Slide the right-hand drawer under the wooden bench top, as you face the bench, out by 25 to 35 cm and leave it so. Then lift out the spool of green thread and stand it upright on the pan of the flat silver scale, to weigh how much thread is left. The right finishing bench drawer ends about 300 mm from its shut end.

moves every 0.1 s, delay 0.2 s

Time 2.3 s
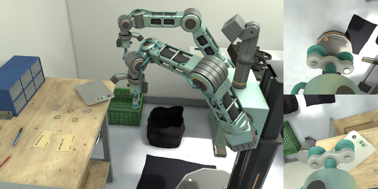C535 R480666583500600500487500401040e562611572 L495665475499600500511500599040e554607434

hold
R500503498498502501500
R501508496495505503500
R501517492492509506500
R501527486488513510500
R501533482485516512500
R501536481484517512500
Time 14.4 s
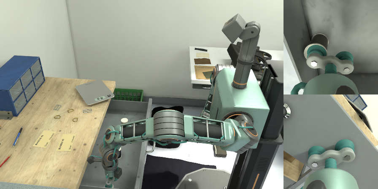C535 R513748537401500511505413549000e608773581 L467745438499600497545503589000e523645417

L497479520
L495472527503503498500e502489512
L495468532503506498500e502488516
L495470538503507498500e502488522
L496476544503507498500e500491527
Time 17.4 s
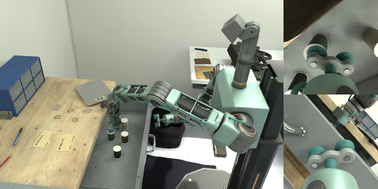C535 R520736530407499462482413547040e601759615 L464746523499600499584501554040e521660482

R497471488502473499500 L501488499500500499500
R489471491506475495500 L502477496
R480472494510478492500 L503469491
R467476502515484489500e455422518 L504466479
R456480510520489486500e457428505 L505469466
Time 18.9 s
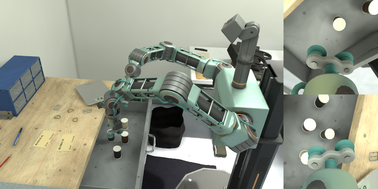C535 R472713532473587458420456460040e535666606 L470709473500600500584500555040e532624440

R488520482523497487500e488473406 L503489476
R489525484522497487500e494490397 L502493486
R490532487516497490500e498508413 L500497494
R491536490511497495500e500519438
R494531495506498498500e499520466
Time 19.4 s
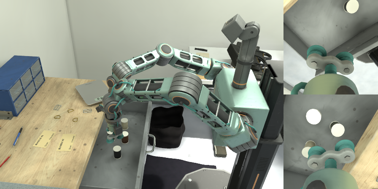C535 R465723524497600494415495447040e529656557 L472703461500600500584500554040e537621434

R497521498503499499500e499513487
R500512499
hold
R500501500
hold
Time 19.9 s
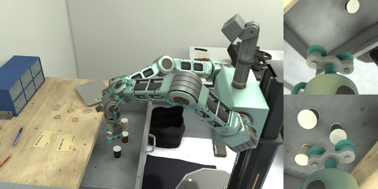C535 R464733522500600500416500446040e529662548 L472703462500600500584500555040e537620434

hold
R500500500
hold
L501500499
hold
hold
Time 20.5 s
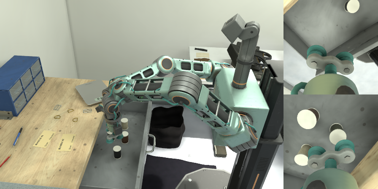C535 R464733522500600500416500446040e529662548 L472703461500600500584500555040e537620434

L500499500
hold
R501503501
R501509502
R502517503500500500460
R503524504
R502525505
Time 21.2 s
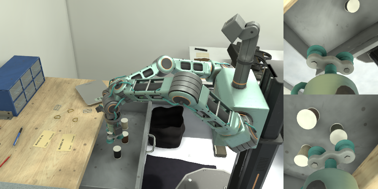C535 R464736523500600500416500445040e528663550 L472703461500600500584500555040e537620434

R501521503
R501514500
R501508500
R500503500
R500503501
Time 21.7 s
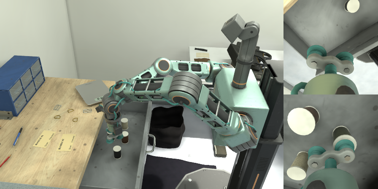C535 R465746524500600500416500445000e526668554 L472703461500600500584500555040e537620434

hold
hold
hold
R502497501
R502489501
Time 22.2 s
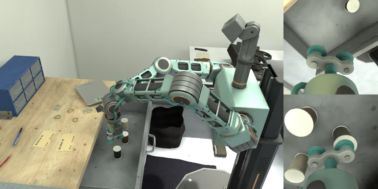C535 R464747524498600499416497446000e526668555 L472703461500600500584500555040e537620434

R503475504
R504463507502500496500
R504455513
R504451518502500497500
R506453524502503497500e513467509
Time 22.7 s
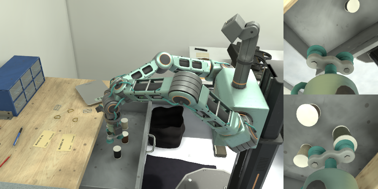C535 R465731527498600499416498446000e528658556 L472703461500600500584500555040e537620434

R506454530502507497500e514467508
R504457534502511496500e514473505
R501460535502516496500e513478501
R495466539502518497500e509486495
R489472543502518497500
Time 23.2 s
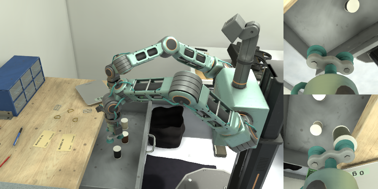C535 R466706543498600499408498461000e535640564 L472703461500600500584500555040e537620434

R481481545501518496500
R475490545501518497500
R471499541502517497500
R472506538501516497500
R478513532501512497500
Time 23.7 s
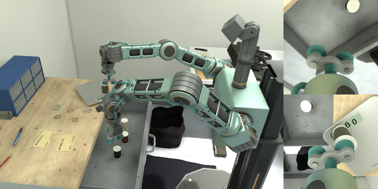C535 R454696567499600499400499495000e531650560 L472703461500600500584500555040e537620434

R484517525501508498500
R492518514e495517512
R498517506e499503507
R501511501e500499504
R502506500e500500502
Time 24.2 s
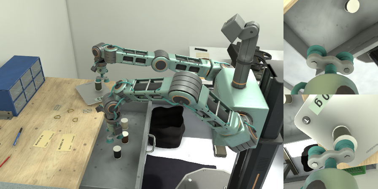C535 R446704578498600501400498508000e526663566 L472703461500600500584500555040e537620434

R503504501499500496500e501502502
R503504500499500496500e499505502
Re500504500
Re500503500
Re499504501
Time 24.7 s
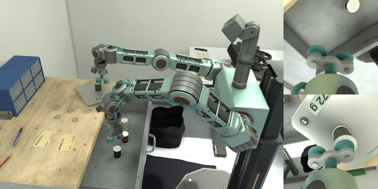C535 R445704578498600501400498508000e526662567 L472703461500600500584500555040e537620434

Re499505500
hold
R503504500499500498530
hold
hold
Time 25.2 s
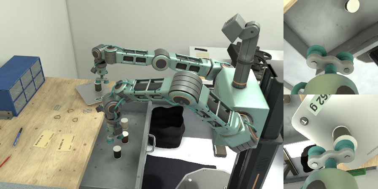C535 R446704578497600500400497508000e527662567 L472703461500600500584500555040e537620434

hold
hold
hold
R501500500
hold
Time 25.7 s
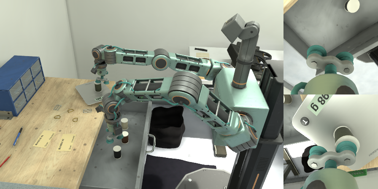C535 R446705578500600500400500508040e526662567 L472703461500600500584500555040e537620434

R500500500
R500495500
R501489500e501500499
R506480500
R513473499
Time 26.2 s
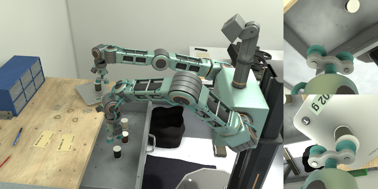C535 R446701578500600500400500508040e526662567 L472703461500600500584500555040e537620434

R526469497
R538469495
R541472495
R536476496
R525484497
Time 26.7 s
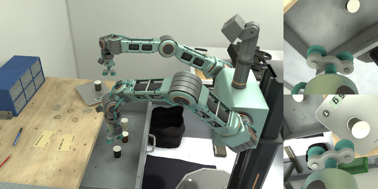C535 R461687576499600499400499508040e537637567 L472703461500600500584500555040e537620434

R515491498501500499500
R506496499
hold
hold
hold
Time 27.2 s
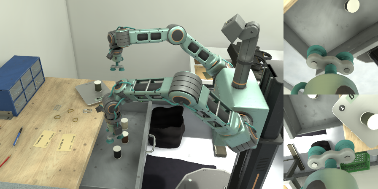C535 R468682576500600500400500508040e543629570 L472703461500600500584500555040e537620434

hold
hold
hold
hold
hold
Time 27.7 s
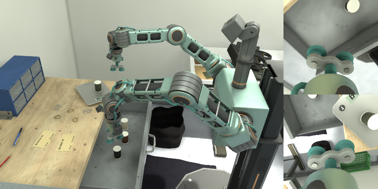C535 R468682576500600500400500508040e543629570 L472703461500600500584500555040e537620434

hold
hold
hold
hold
hold
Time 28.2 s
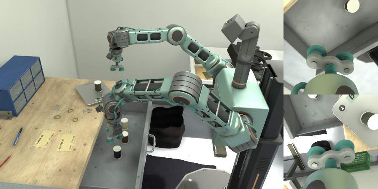C535 R468682576500600500400500508040e543629570 L472703461500600500584500555040e537620434

done
